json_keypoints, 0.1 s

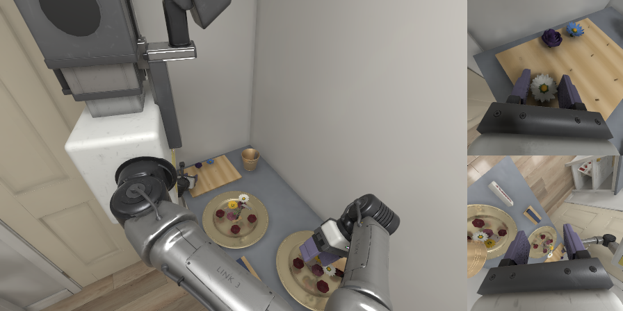R 413 -332 409, -58 2 -82, -81 11 58, 60. L 119 377 39, 39 79 -47, 90 -44 0, 49. Base. Camera 151 -542 975, 17 73 -66, 97 -23 0
{"right": {"points": [482.8, -334.6, 507.2, 446.0, -336.5, 386.1, 380.9, -327.9, 432.4]}, "left": {"points": [71.9, 282.6, 96.1, 149.6, 362.3, 39.5, 87.5, 392.7, 39.2]}, "base": [0.0, 0.0, 0.000]}

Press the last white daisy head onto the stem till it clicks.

{"left": {"points": [71.9, 282.5, 96.2, 145.6, 364.1, 39.5, 91.3, 390.6, 39.2]}, "base": [0.1, 0.1, 0.000]}
